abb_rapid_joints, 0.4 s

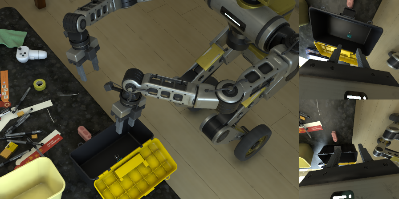R joints 74 30 -55 61 81 -103 102, 559 -213 237, -7 27 -96, -97 -26 0, 55. L joints 83 3 -83 54 72 -89 -34, 575 22 194, 15 6 -99, -99 -8 -15, 45. Torso joints 105. Camera 1110 669 1435, -43 -44 -79, -78 62 8
T_ROB_R: MoveAbsJ [74.4,30.4,-55.1,60.6,80.7,-103.0,101.6], vmax, fine, tool0;
T_ROB_R: g_MoveTo 55.4;
T_ROB_L: MoveAbsJ [83.5,3.2,-83.4,54.3,72.4,-88.6,-34.4], vmax, fine, tool0;
T_ROB_L: g_MoveTo 45.2;
Set_torso [104.8];

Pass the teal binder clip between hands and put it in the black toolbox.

T_ROB_L: MoveAbsJ [83.8,3.2,-83.1,54.4,72.6,-89.2,-34.4], vmax, fine, tool0;
T_ROB_L: g_MoveTo 45.7;
